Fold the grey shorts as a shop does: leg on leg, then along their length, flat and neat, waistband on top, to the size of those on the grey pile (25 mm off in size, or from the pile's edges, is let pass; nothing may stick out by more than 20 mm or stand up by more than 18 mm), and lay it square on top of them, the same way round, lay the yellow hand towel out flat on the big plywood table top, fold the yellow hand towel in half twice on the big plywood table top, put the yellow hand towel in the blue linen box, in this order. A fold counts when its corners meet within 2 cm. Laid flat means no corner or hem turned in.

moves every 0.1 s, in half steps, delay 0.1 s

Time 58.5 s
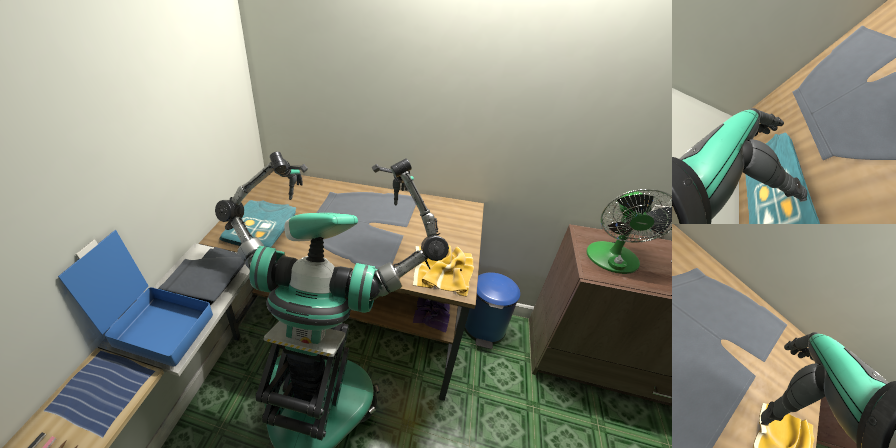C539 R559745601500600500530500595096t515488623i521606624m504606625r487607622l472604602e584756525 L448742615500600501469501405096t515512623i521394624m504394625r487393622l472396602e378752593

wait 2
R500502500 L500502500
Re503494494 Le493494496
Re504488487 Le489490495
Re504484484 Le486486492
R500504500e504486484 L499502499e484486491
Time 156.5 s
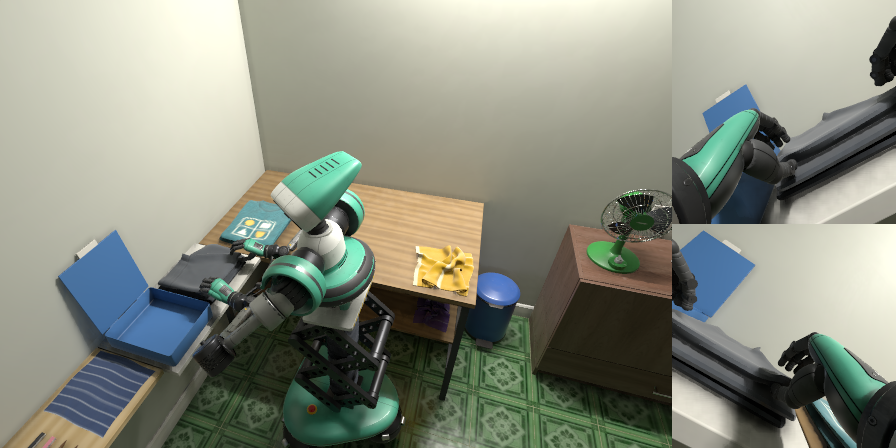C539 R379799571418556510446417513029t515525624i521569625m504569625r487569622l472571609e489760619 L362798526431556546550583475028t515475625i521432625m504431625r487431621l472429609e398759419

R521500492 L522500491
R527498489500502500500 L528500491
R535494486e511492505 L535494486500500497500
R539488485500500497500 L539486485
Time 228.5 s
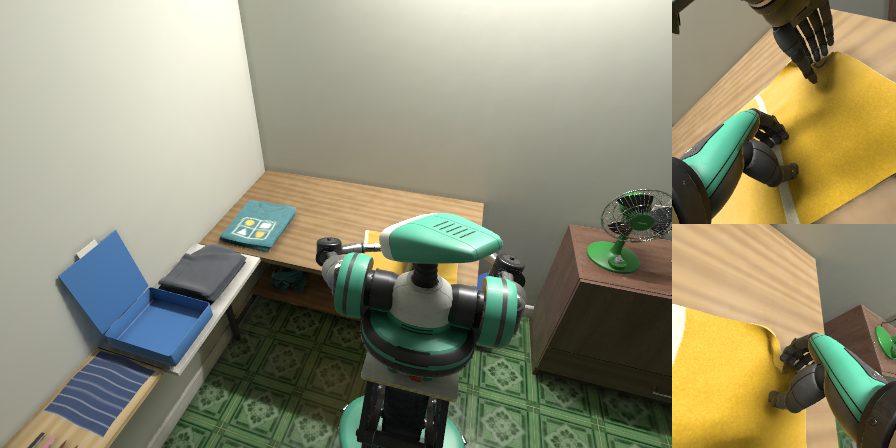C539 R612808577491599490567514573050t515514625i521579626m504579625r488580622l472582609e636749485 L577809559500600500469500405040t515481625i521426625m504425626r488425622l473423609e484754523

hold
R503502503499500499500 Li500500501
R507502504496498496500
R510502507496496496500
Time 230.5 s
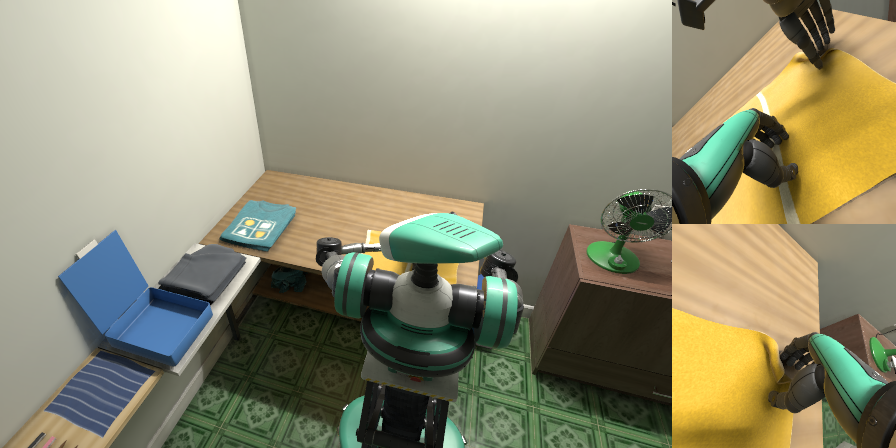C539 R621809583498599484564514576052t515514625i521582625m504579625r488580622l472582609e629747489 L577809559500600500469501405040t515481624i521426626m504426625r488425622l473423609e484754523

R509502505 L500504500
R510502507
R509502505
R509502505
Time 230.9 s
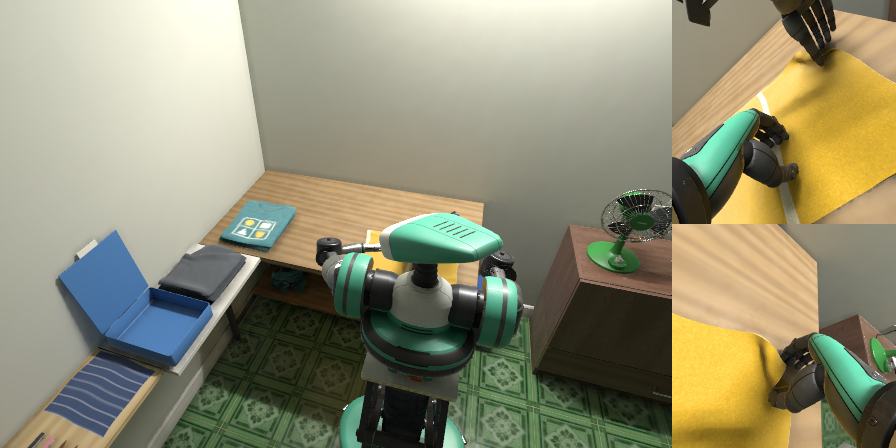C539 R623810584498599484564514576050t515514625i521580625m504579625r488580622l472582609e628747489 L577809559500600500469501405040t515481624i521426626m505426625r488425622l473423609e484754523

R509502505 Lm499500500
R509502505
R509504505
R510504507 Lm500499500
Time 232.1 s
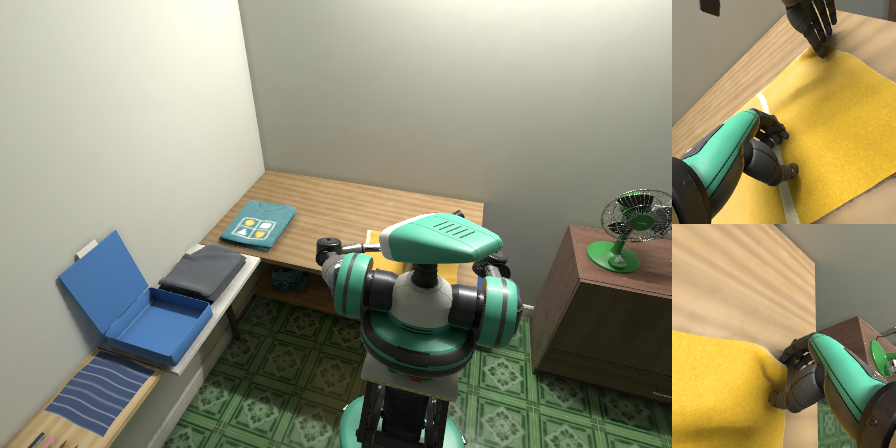C539 R628810587498599484563514576050t515514625i521578625m504579625r488580622l472582609e623745491 L577809559500600500469500405040t515480625i522425625m504426625r488425622l473423609e484754523

Ri500506500 Lt500501500
Lt500501499m500499501
Li499500500
Ri501504501
Ri501503501
R501500501500500500500
R499500504500498500500
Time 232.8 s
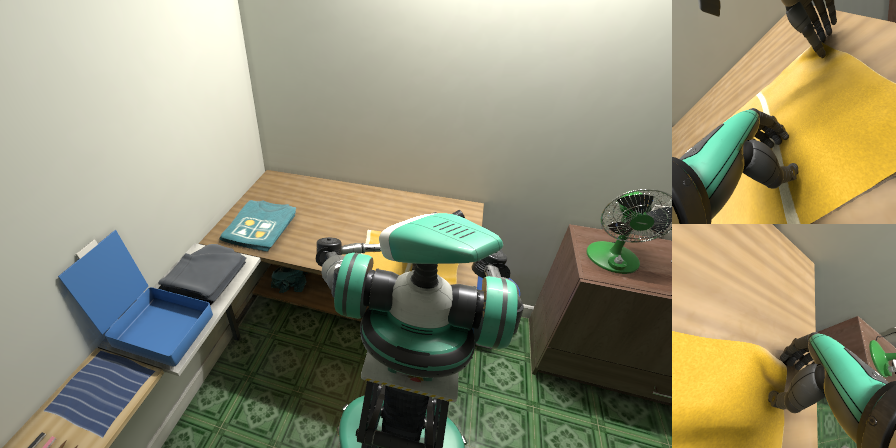C539 R628810587498599484564513576051t515514625i521580626m504579625r488580622l472582609e623745491 L577809559500600500469501405040t515481624i521426625m504426626r488425622l473423609e484754523

R497498506
R493492507501496501500i500501500
R490486510506492503500i500499500 Lt500500501i500499500
R490484510509490503500i500497499
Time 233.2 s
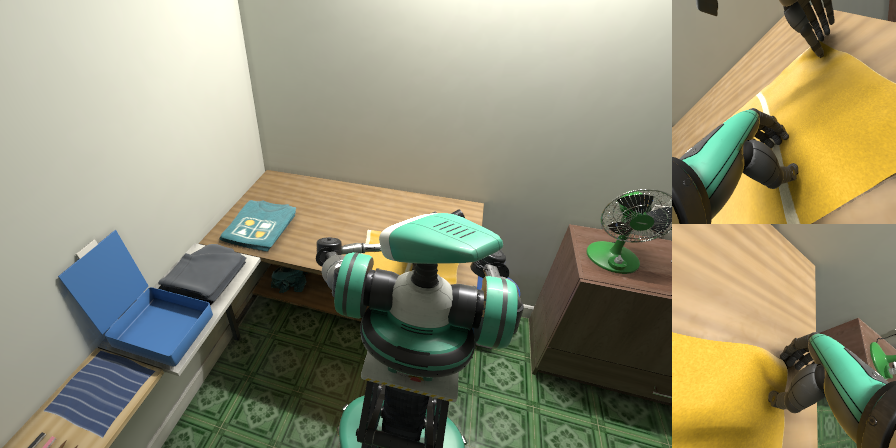C539 R627809589498599485562513578052t515514625i521583626m504579625r488580622l472582609e623745492 L577809559500600500469501405040t515481624i521426625m504426626r488425622l473423609e484754523

R489484509509490503500i500497499 Lm500499500
R487484505507490504500
R489484500506492503500 L499502499i501499500
R487486490504496501500
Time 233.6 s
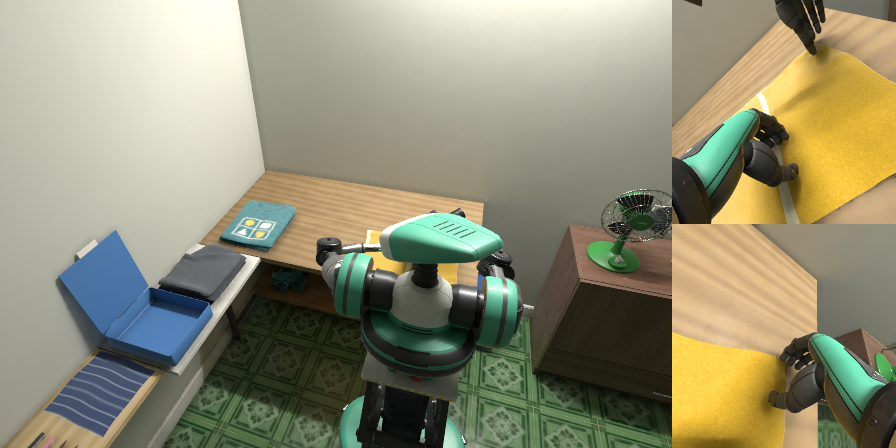C539 R624805590496600491555510583051t515514625i521580625m504579625r488580622l472582609e629745490 L577809559500600500469500405040t515481625i521426625m504426625r488425622l473423609e484754523

R487486482501498501500 L500504500
R487488479
R488494481
R493508487
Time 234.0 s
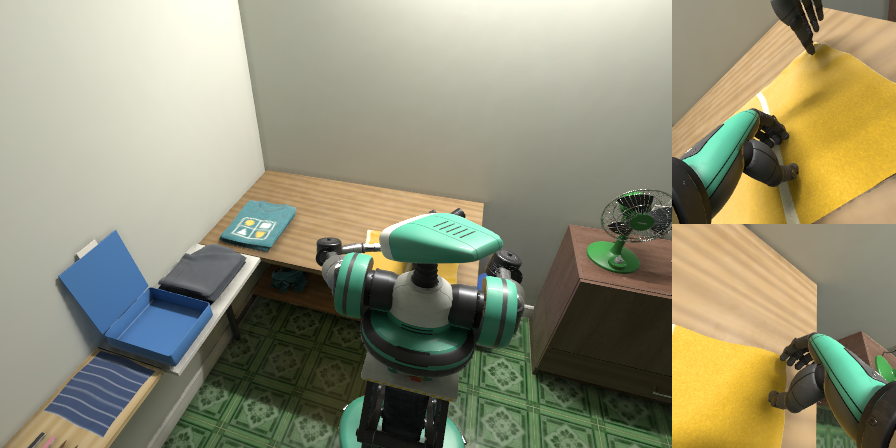C539 R621802587496600493554509584051t515514625i521580625m504579625r488580622l472582609e635746487 L577809559500600500469500405040t515481625i521425625m504426625r488425622l473423609e484754523

R497520494 Lt500500499i500500501
R503524503 Lm500499500
R507522510
R507518513
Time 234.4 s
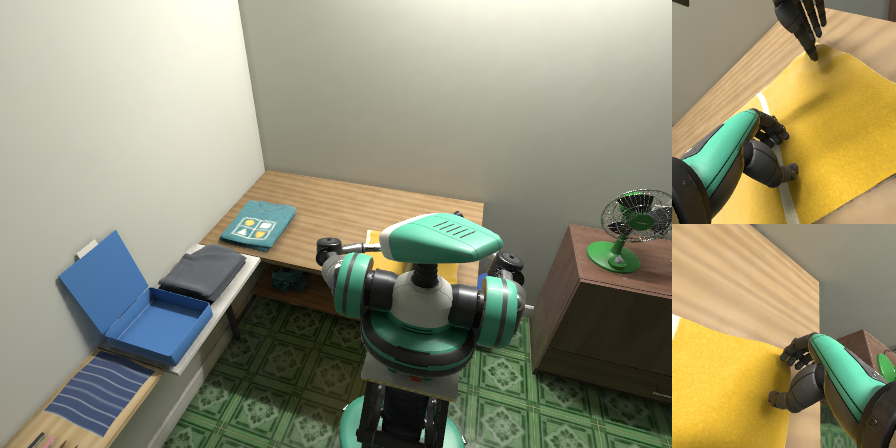C539 R621806586496600492554509584051t515514625i521580625m504579625r488580622l472582609e634748487 L577809559500600500469500405040t515481624i521426626m504426625r488425622l473423609e484754523

R506516511
R506512508 Li499500500
R503506506 Lt500499501m500499501
R503502503
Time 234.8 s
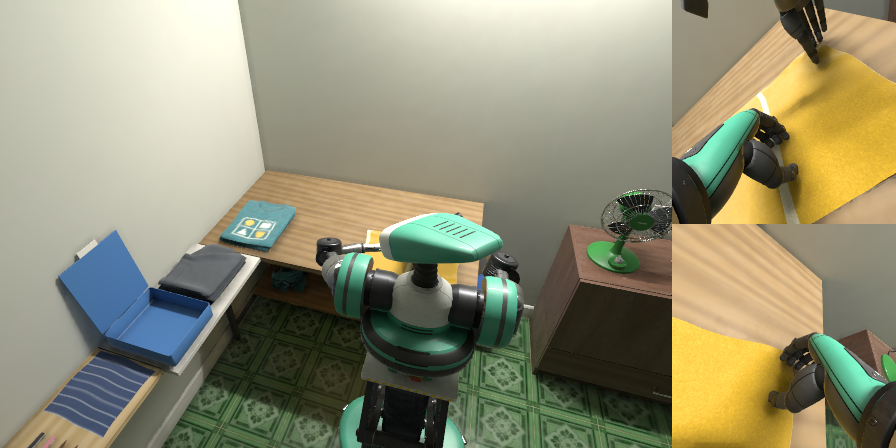C539 R623809588496600492554509584050t515514625i521580625m504579625r488580622l472582609e631748488 L577809559500600500469501405040t515481624i521426626m504426625r488425622l473423609e484754523

L499504499
Li500499499
hold
R500502500
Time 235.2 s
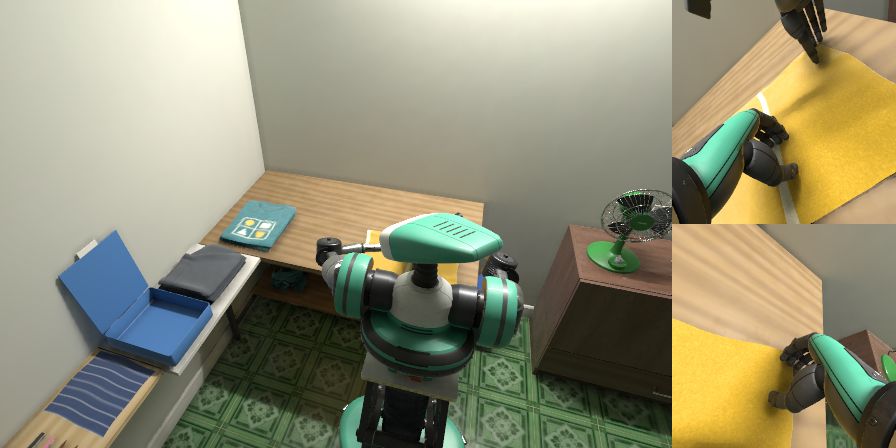C539 R623809588496600492554509584050t515514625i521580625m504579625r488580622l472582609e631748488 L577809559500600500469501405040t515480625i521425625m504425626r488425622l473423609e484754523

hold
R500504500
R500506500 Li501501500
Ri499500501 Lt500500499
hold
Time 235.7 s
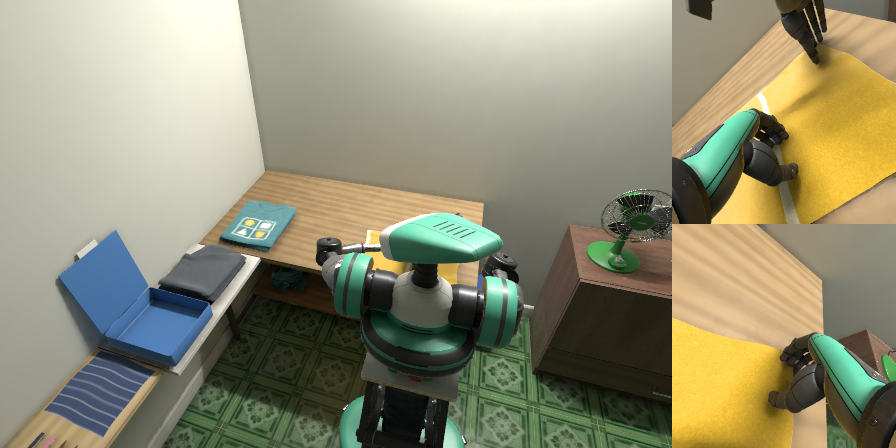C539 R623810588496600493554509584050t515514625i521579625m504579625r488580622l472582609e630748488 L577809559500600500469501405040t515480624i521425625m504425626r488425622l473423609e484754523

hold
R500506500 Lm500500499
hold
Rm499501501 Li500501501
R500506497 Li499501501
Ri501501500 Lt500501501m500500501
Rm500501500
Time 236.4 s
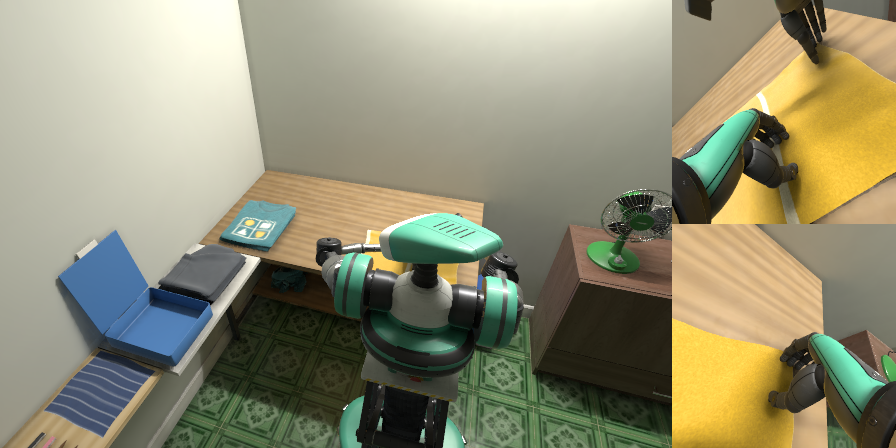C539 R623810588496600493554508584050t515514625i520579626m504579626r488580622l472582609e631748488 L577809559500600500469501405040t515480624i521426626m504425625r488425622l473423609e484754523

hold
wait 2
R500496500t500505500i500495500m500495500r500495500l500496500 L499494501t500497500i500503500m500501500r500505500l500505500
R500484500 L499484501t500493499i500506499m500502500r500507500l500507500
R500468500t500505500i500494500m500495500r500495500l500496500 L497468503499500501500t501489498i500507498m500503499r500507500
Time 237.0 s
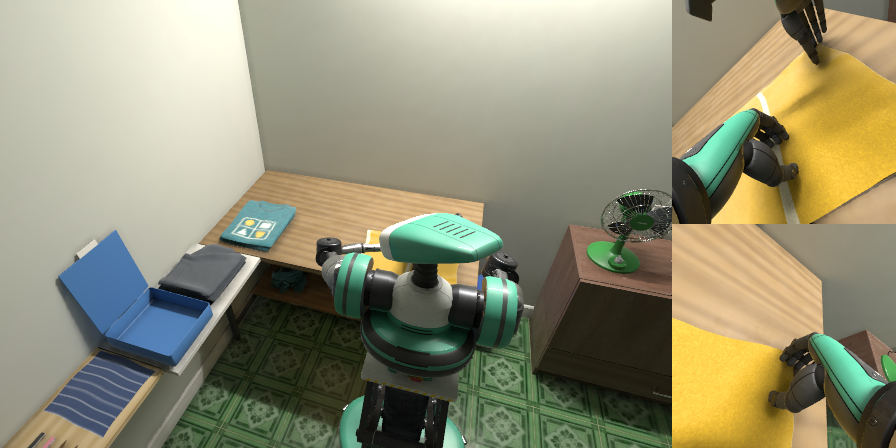C539 R623809588496600492554509584046t515516625i521577626m504577625r488577622l472579609e631748488 L577809559500600500469500405037t515479625i521428626m504426625r488428622l473426609e484753523

R501456499i500498500m500499500r500495500l500494500 L494458506t500501500i500499500m500501500r500498500l500498500
R501454496501496501500t501512498i500493499m500497499r500494500l500493500 L489456509
R500466494501494501500t500501500i500498500m500499500r500498500l500498500 L489468509499498501500
Rt500499500i500501500m500499500r500501500l500502500 L494484506
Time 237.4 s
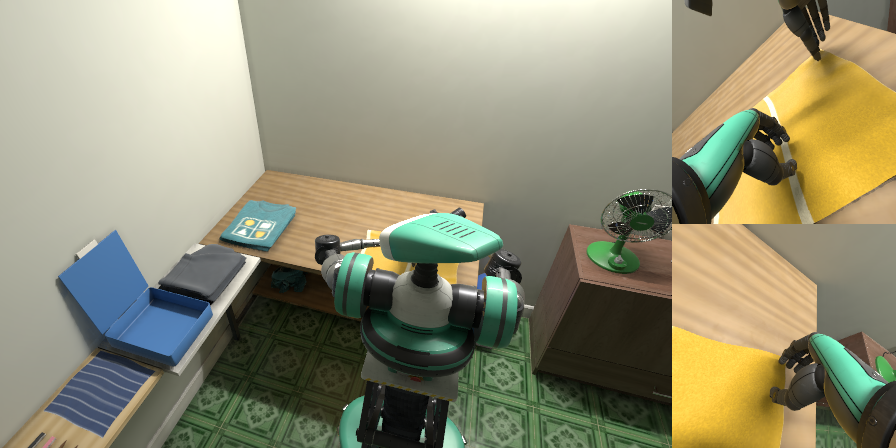C539 R623801588495600493553508585032t515525624i521570625m504573625r488570622l472572609e635746487 L575801560500600500469500405034t515478624i521429626m504427625r488428622l473426609e482750524

Ri500502500
Ri500501500
Rr500501500
hold
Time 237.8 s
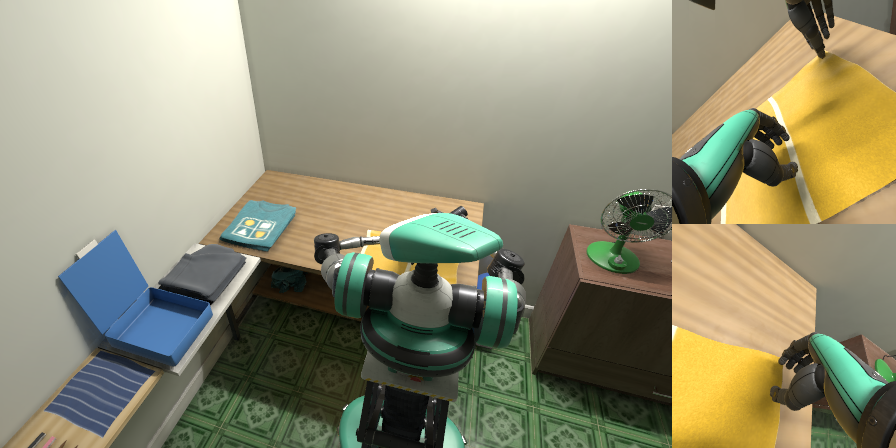C539 R623800588495600493552509585036t515521624i521572625m504573625r488572622l472575609e635745487 L575800561499600499470499405036t515479624i521428626m504427625r488427622l473426609e482750524

hold
hold
hold
L500498500
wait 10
R500496497500498500500 L492496503
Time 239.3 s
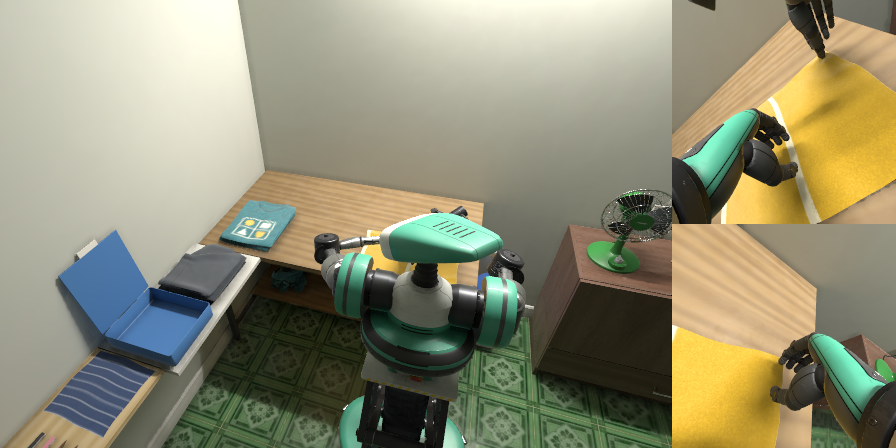C539 R623800588495600493552509585036t515521624i521572625m504573625r487573622l472575609e635745487 L575799561499600499470499405036t515479624i521428626m504427625r488427622l473426609e482750524

R500490494501496499500 L483492509
R498486490501494499500 L474488516
R500484486503494500500 L465484522
R498480482503492500500 L455480527
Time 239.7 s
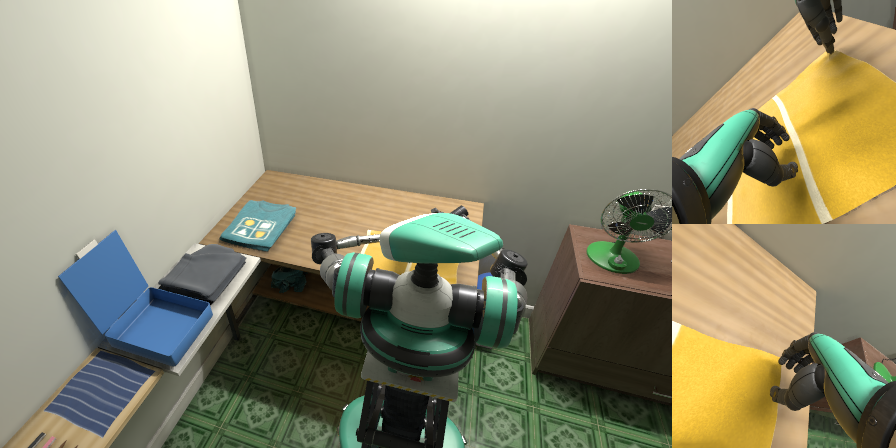C539 R623797586496600494549507587036t515521624i521572625m504573625r487573622l472575609e639746485 L570797564499600499470499405036t515479624i521428626m504427625r488427622l473426609e478748523

R498478479504488498500 L450478530
R495476476503488497500 L446476534501500499500
R495476476503488497500 L446476534
R494476475504488498500 L444478535e460478487
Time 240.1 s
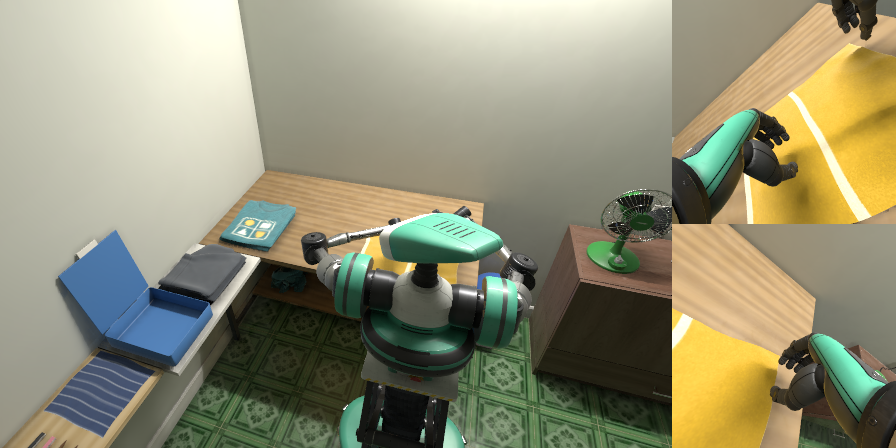C539 R622792581499600497541504591036t515521624i521572625m504573625r487573622l472575609e646745481 L559793570500600500470500405036t515479624i521428626m504427625r488427622l473426609e469746520

R494478472503488500500 L446478534
R494478472503488500500 L444478535
R492478473503488500500 L446478534
R491480472501492499500 L444478535
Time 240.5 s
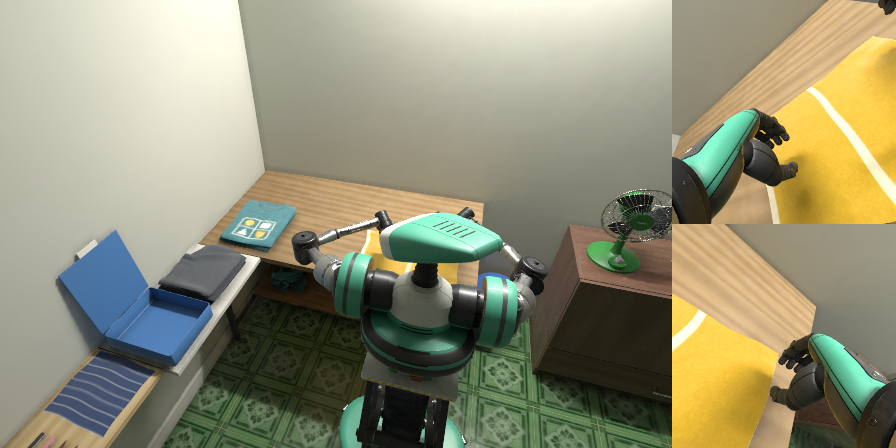C539 R621788576499600500533501594036t515521624i521572625m504573625r487573622l472575609e652745476 L547788578500600500470500405036t515479624i521428626m504427625r488427622l473426609e461742517

R489480471501494499500 L446480537
R489480468 L446482537
R489482468 L447482535
R491484469 L453482532
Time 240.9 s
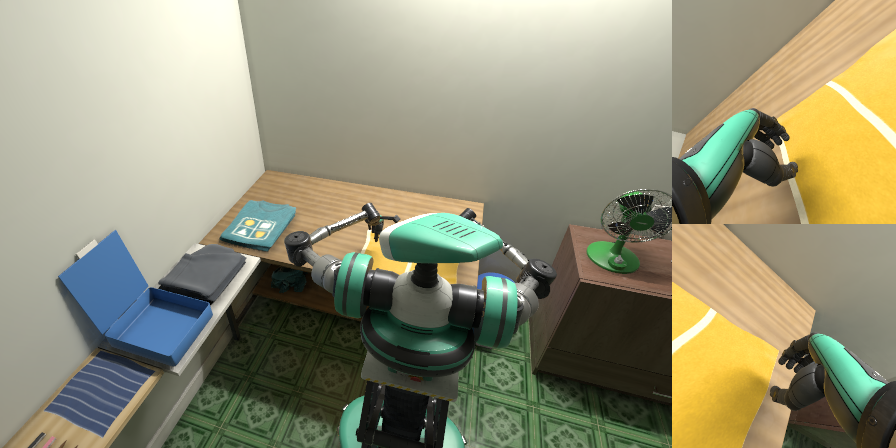C539 R619784569500600501531499595036t515521624i521572625m504573625r487573622l472575609e656745472 L535784585500600500470500405036t515479624i521428626m504427625r488427622l473426609e456739514

R491486475 L461486527
R494490480e510490493 L471490519
R494494486 L479492513
L490496507501500499500
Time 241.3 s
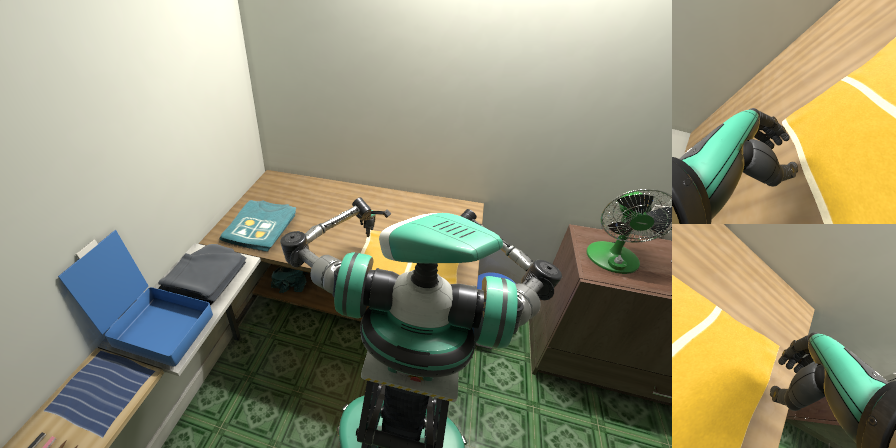C539 R617782565500600501531499595036t515521624i521572625m504573625r487573622l472575609e658744470 L528782590500600500470500405036t515479624i521428626m504427625r488427622l473426609e454738513

L497498503
hold
hold
hold
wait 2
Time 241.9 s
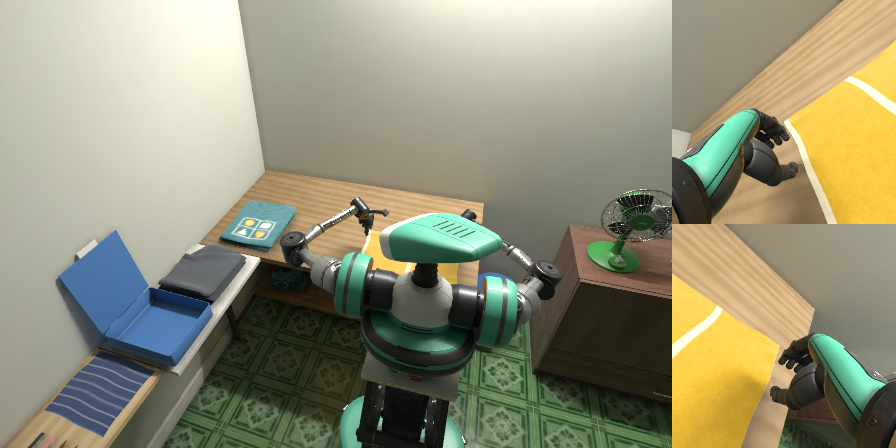C539 R617782564500600500531500595036t515521624i521572625m504573625r487573622l472575609e658744470 L528782590500600500470500405036t515479624i521428626m504427625r488427622l473426609e454738513

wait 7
R500506497 L500506500
R501514499 L500514500
R500524500 L503524500e501500501
R499532501 L503532500
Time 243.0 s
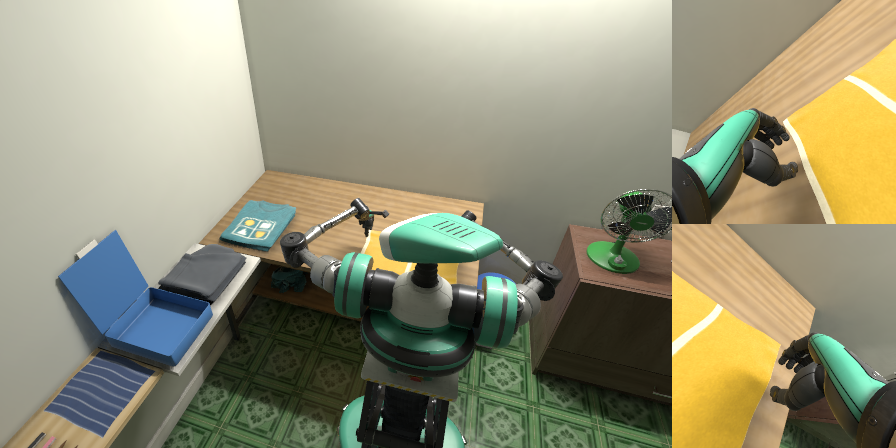C539 R617784564500600500531500595036t515521624i521572625m504573625r487573622l472575609e658745470 L528785590500600500470500405036t515479624i521428626m504427625r488427622l473426609e454739513

R500542500 L501540501
R501548501500498500500 L501548501
R500552500 L501550501499498501500
R500554500 L501550501
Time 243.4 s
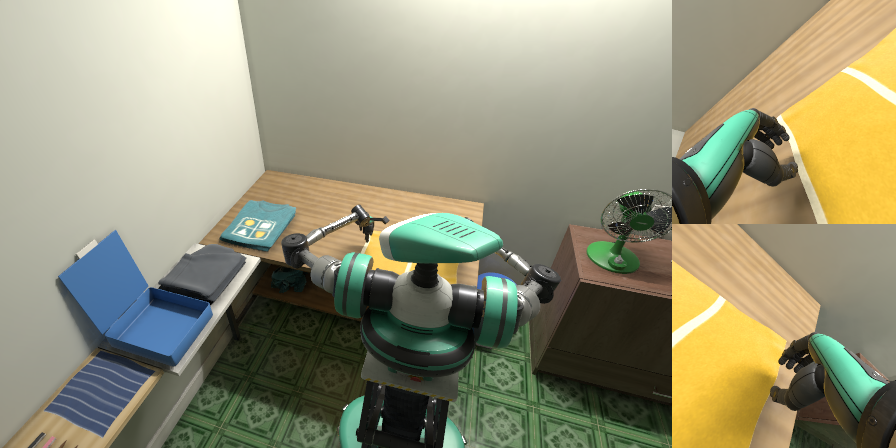C539 R617795565500600500530500596036t515521624i521572625m504573625r487573622l472575609e658749469 L529794591500600500470500405036t515479624i521428626m504427625r488427622l473426609e455741513

R500552500 L503550503
R500550500 L503550503
R500544500 L501544501
R501536501500498500500e497508500 L501536501
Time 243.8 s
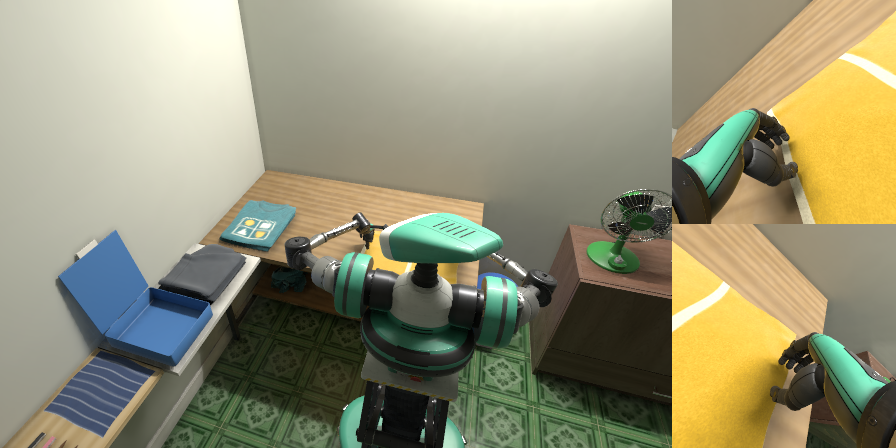C539 R617805565500600500530500595036t515521624i521572625m504573625r487573622l472575609e656753468 L529805591500600499470499404036t515479624i521428626m504427625r488427622l473426609e457745513

R500526500e499502501 L503526500
R500518500 L500518500
R500510500 L500508500
hold
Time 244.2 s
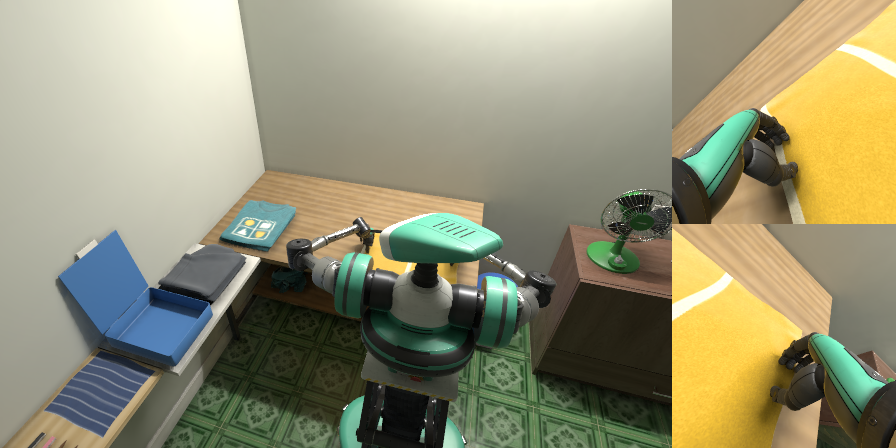C539 R617810565500600500529500596036t515521624i521572625m504573625r487573622l472575609e656754468 L530809592500600499470499405036t515479624i521428626m504427625r488427622l473426609e458747513

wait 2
R500500500 L500502500
R500504500 L500504500
R499506499 L499506499
R499506499 L499506499
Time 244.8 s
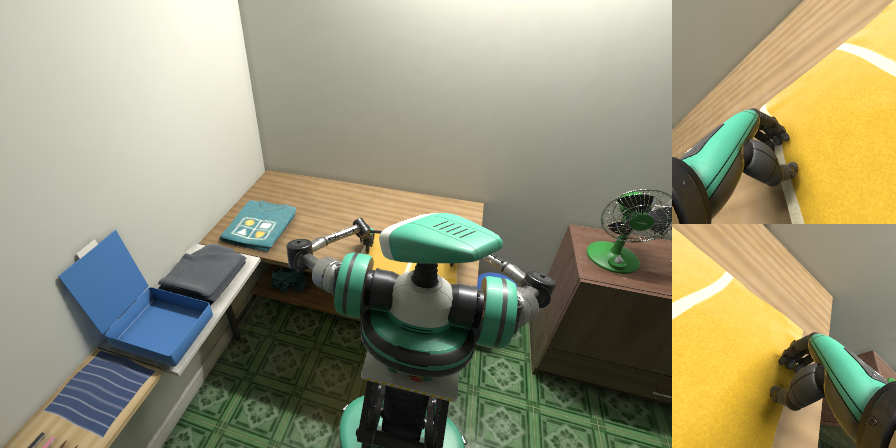C539 R617810565500600500529500596036t515521624i521572625m504573625r487573622l472575609e656754468 L530809592500600500470500405036t515479624i521428626m504428625r488427622l473426609e458747513

R500508500 Li501499500
Rm500499500 L500506500i501499499
L500508500
hold
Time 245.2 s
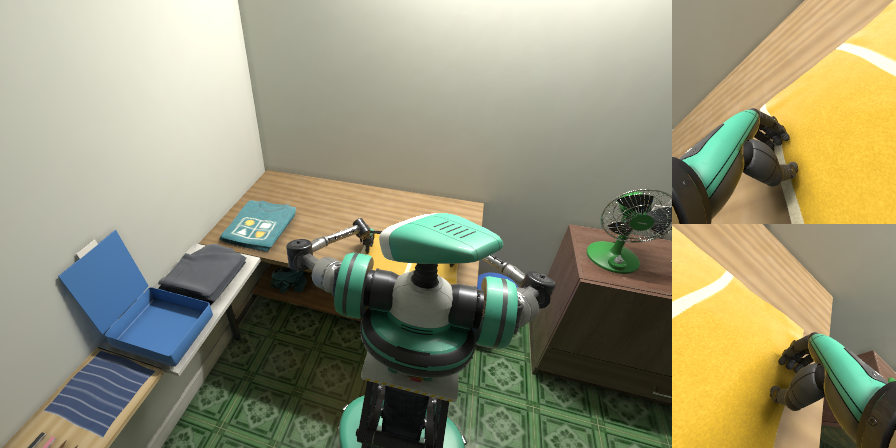C539 R617810565500600500529500596036t515521624i521572625m504573625r487573622l472575609e656754468 L530809592500600500470500405036t515479624i521428625m504428625r488427622l473426609e458747513

hold
R500508500 Li500499501
Lt500499500
Rm501500501
Rt501501500
hold
Ri500501500
Rt500505500i500495500m500494500r500494500l500495500 Lt500495500i500504500m500505500r500505500l500505500
L500508500
Rt500505500r500494500l501495500 Lt500495500i500505500r500505500l500505500
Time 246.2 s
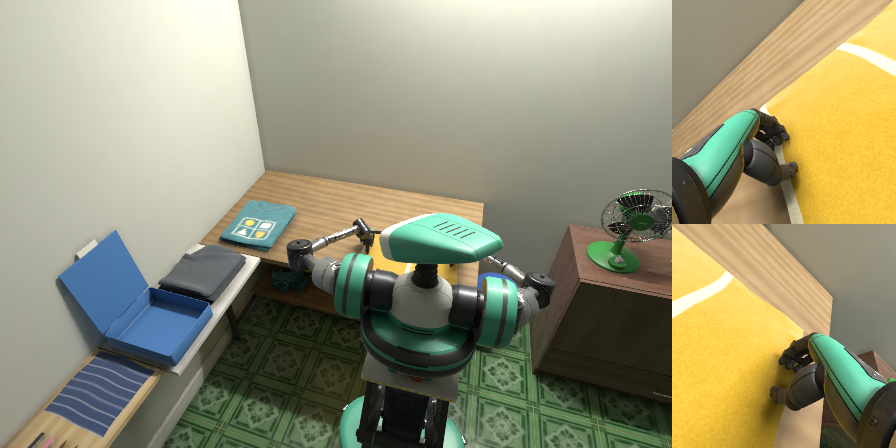C539 R617810565500600500529500596032t515523624i521570625m505570626r487570622l472572609e655754468 L530809592500600500470500405032t515477625i521429625m504430625r488430622l473428609e458747513

Rt500505500i500495500m500494500r500494500l501494500 Lt500495500i500505500m500505500r500505500l500505500
R501508499i500495500r500494500 L499508499t500495500i500505500r500505500l500505500
Rt500505500i500495500m500495500r500494500l500495500 Lt500494500i500505500m500504500r500505500l500505500
Rt500505500i500495500m500494500r500494500l500495500 Lt500494500i500505500m500504500r500505500l500505500
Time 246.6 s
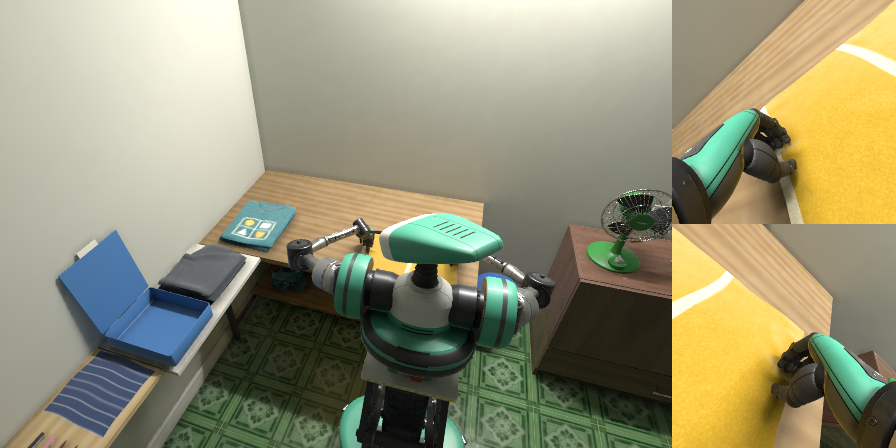C539 R617810565500600500529500596022t515527625i521564625m504563626r487562622l473566610e656754468 L530809592500600500470500405022t515473625i521434625m504435625r488436622l473435609e458747513

Rt500505500i500495500r500494500l500494500 Lt500494500i500505500m500504501r500505500l500505500
Rt500506500i500494500m500494500r500494500l500494500 Lt500494500i500506500m500504501r500505500l500505500
Rt500506500i500494500m500494500r500494500l500494500 Lt500493499i500506500m500505500r500505500l500505500
Rt500507500i500494500m500494500r500494500l500494500 Lt500493500i500506500m500506500r500505500l500505500
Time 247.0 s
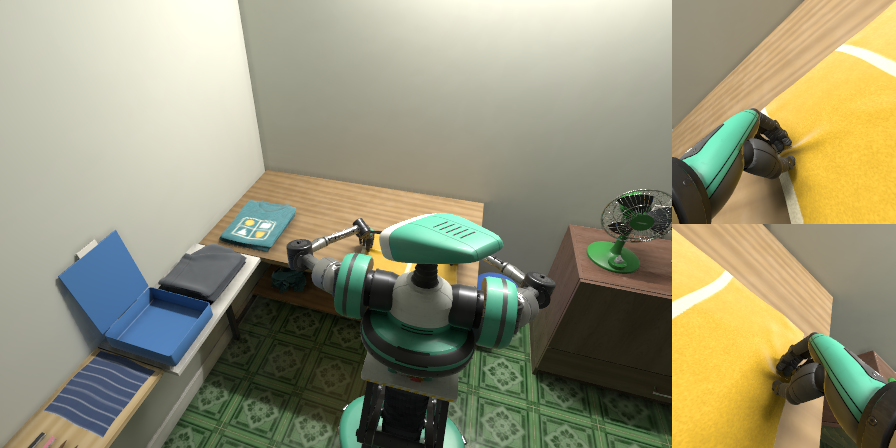C539 R617810565500600500529500596011t515532625i521558626m504557626r487555622l473558610e656754468 L530809592500600500470500405012t515467625i521440626m504440626r488442622l472441609e458747513

Rt500507500i500494500m500494500r500494499l500494500 Lt500493500i500507500m500506500r500506500l500505500
R501508499t500508499i500493499m500494499r500495499l500494500 Lt500494500i500507500m500505500r500506500l500506500
Rt500508499i500493498m500494499l500495499 Lt500491499i500508499m500506500r500506500l500506500
Rt501512497m500497498 Lt500493499i500508498m500506499
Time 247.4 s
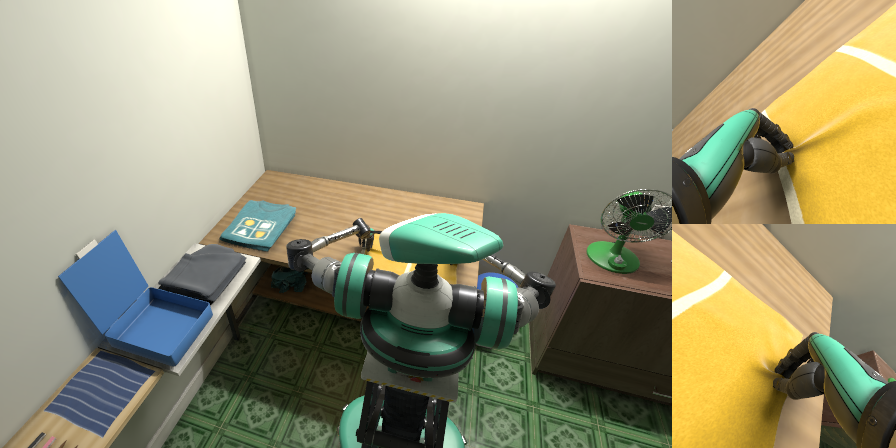C539 R617810565500600500529500596002t515535626i521553626m504552626r487548621l472551610e656754468 L530809592500600500470500405002t515463626i522446627m504446626r488449622l472448610e458747513

Rt502525490i499488495m500493496 Lt500496498i499504498m500507499r500503499
R500508500t504537482i498481491m500490494 Lt501487496i499509497m500504498
Rt505540480i497479490m501488494 L499508499t503473490i498515494m500507496
Lt505460482i497521491m501509494
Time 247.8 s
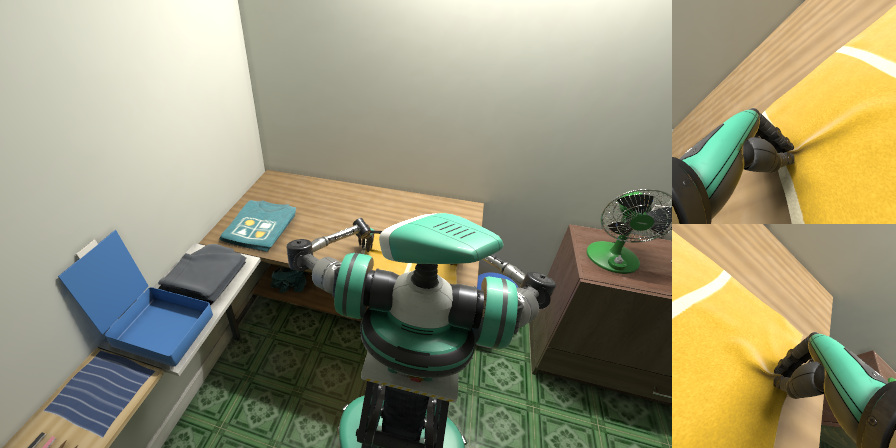C539 R617810565500600500529500596000t514537625i521552626m503551625r487547621l472549609e656754468 L530809592500600500470500405000t514464626i522448626m504449626r488453621l472451609e458747514

L499508499t506458479i497522490m501510494
Lt506458479i496522489m501511494
Rm499489494
L499510501
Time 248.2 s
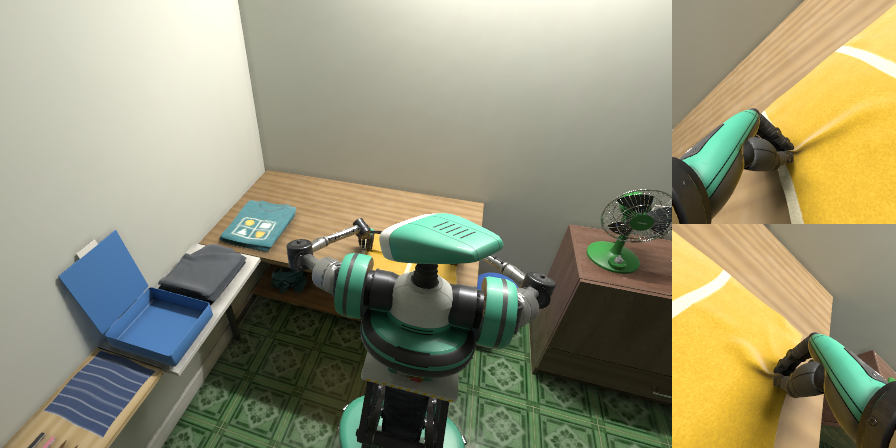C539 R617810565500600500529500596000t516538625i523552626m506551626r487547621l472549609e656754468 L530809591500600500470500405000t514461626i522448626m503448626r488453621l472451609e458747513

R501508501
L497508500
hold
Lm502511494
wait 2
L499508501
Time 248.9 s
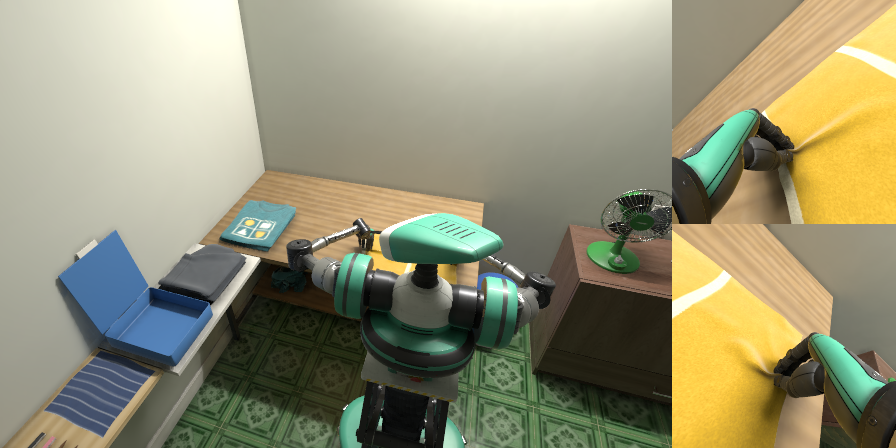C539 R617810565500600500529500596000t515538625i523552626m505551626r487547621l472549609e656754468 L530809591500600500470500405000t514460626i522447626m504448626r488453621l472451609e458747513

R501502501 L499502501
R503494500 L499494501
R501482499 L499482501
R500468500500502500500 L499470501
R499458499 L499458501
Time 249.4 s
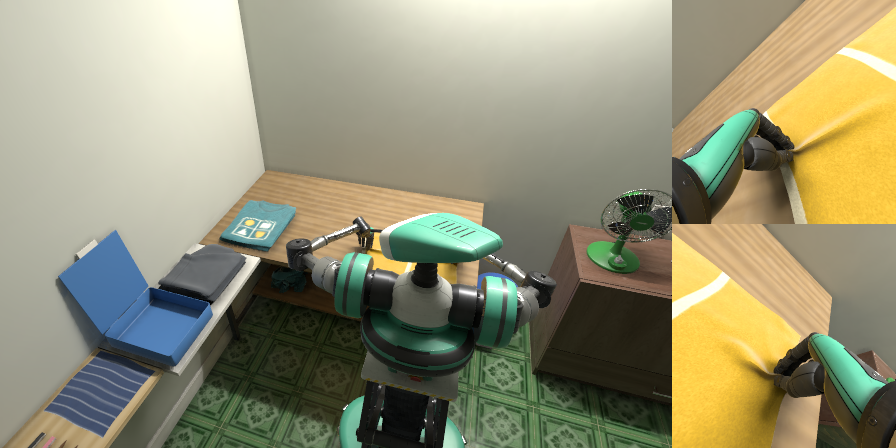C539 R617807565500600500529500596000t515538625i523552626m505551626r487547621l472549609e656753468 L530806592500600499470499404000t514460626i522447626m504448626r488453621l472451609e457746513

R500454497 L500452503
R501452499 L502450504
R503452500499502499500 L501454501
R500452500 L501452501
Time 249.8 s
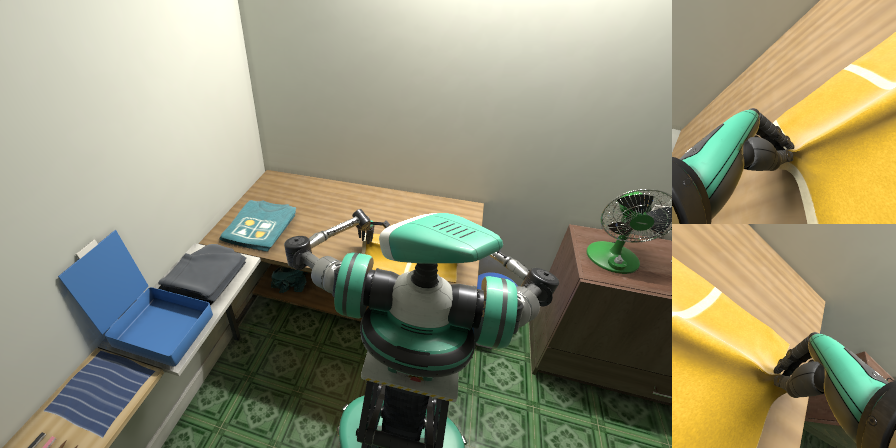C539 R618797564500600500530500595000t515538625i523552626m505551626r487547621l472549609e657750468 L530796592500600500470499404000t514460626i522447626m504448626r488453621l472451609e457743514

R500450500 L500452503
R503450497501500499500e508476500 L501450501503500500500
R508446497504500498500 L506446500
R511444497504500498500 L510442498504502498500
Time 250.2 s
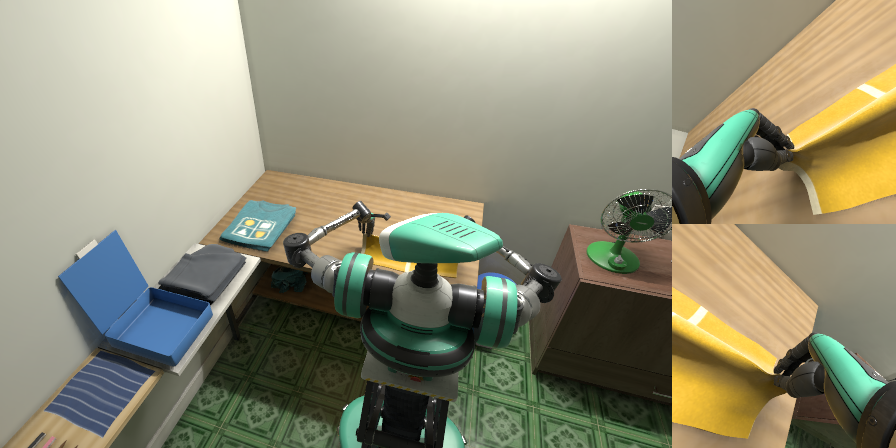C539 R618786564501600501530499595000t515538625i523552626m505551626r487547621l472549609e659746469 L530785593500600501470501404000t514460626i522447626m504448626r488453621l472451609e456740514

R514444497504500498500 L516444498504502498500
R518448495504500498500 L517450497504500498500i496524489
R523454497504500498500 L520456497506500500500e504484507
R523470497506500497500 L520470497507500498500
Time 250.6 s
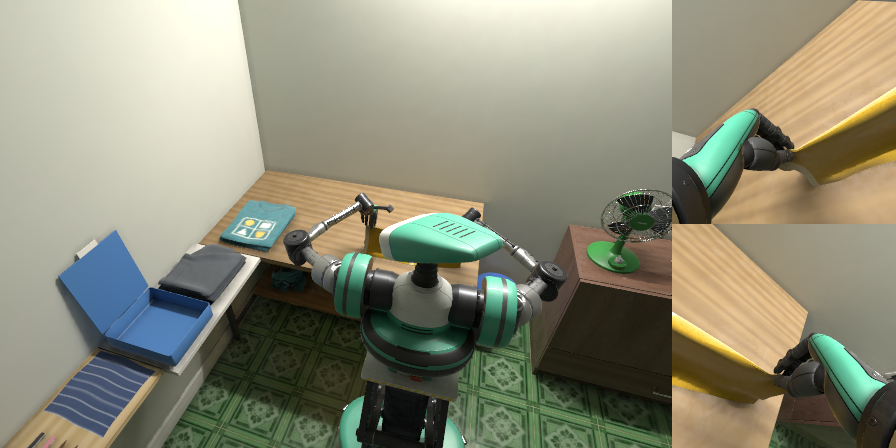C539 R622775564502600505531495595000t515538625i523552626m505551626r487547621l472549609e661742467 L534774592501600505470505405000t514461626i522448626m504448626r488453621l472451609e457737515

R524486495508500497500 L523484497508500497500
R528494496511500497500 L527494498510500495500
R531498499513500495500 L530498501513500495500
R535500500515500495500e519498471 L534500502515500495500
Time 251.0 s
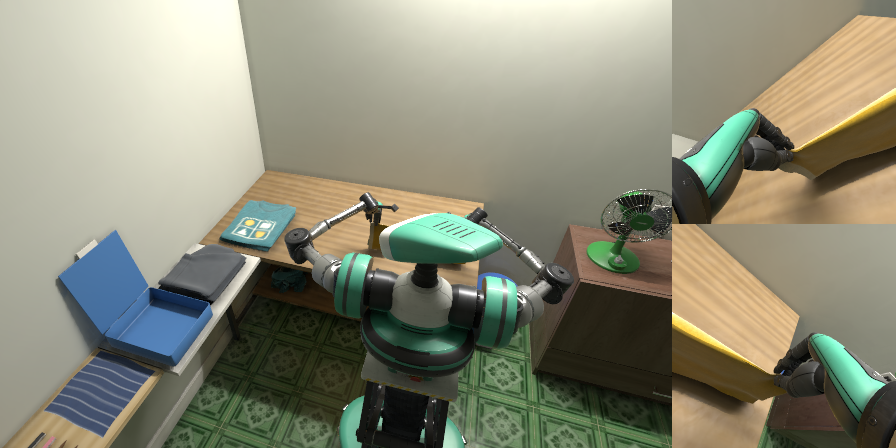C539 R628773564505599512530487594000t515538625i523552626m505551626r487547621l472549609e664742463 L539772592504599512470513405000t514460626i522448626m504448626r488453621l472451609e459738516

R541500503515500495500 L538502503515500495500
R544500506515500495500 L544502506515500495500
R548500507514500494500 L548500510515500495500
R553500508515500495500 L551500510515500495500
